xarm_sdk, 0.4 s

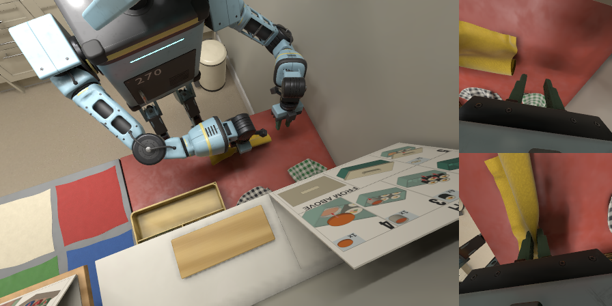R 408 135 67, 0 1 -100, 98 -20 -1, 9. L 434 338 113, 22 -5 -97, 22 98 -1, 35. Base. Camera 650 -111 964, -26 21 -94, 54 84 4
right.set_servo_cartesian([407.5, 134.9, 66.6, -179.7, -0.4, 78.6])
right.set_gripper_position(68)
left.set_servo_cartesian([434.2, 338.0, 112.7, -179.7, 12.9, 167.4])
left.set_gripper_position(271)
base.move(0.0, 0.0, 0.0)

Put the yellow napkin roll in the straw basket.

right.set_servo_cartesian([443.0, 132.4, 94.2, -179.6, -0.3, 78.6])
right.set_gripper_position(52)
left.set_servo_cartesian([434.2, 337.8, 112.5, -179.7, 12.9, 167.4])
base.move(0.0, -0.1, 0.0)
